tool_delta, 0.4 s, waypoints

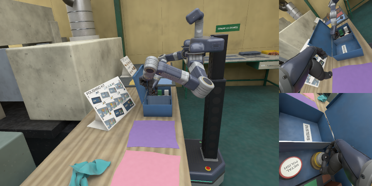R 85 534 1332, -3 100 -2, -74 -3 -67, 17, tips 17 21 106, 18 62 108, 6 45 64, -10 42 57, -22 41 52. L 33 337 939, -3 98 17, 18 18 -97, 55, tips 15 -12 124, 24 -82 125, 6 -82 125, -10 -40 66, -21 -40 60. Base. Camera 603, -3 35 94, 100 8 0

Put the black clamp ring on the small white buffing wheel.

R500500503500501499485t500501500i501495498m500500500r500500500l501498502 L500500500499501500501t500501500i500500500m500501500r500500500l500500500 B500500500
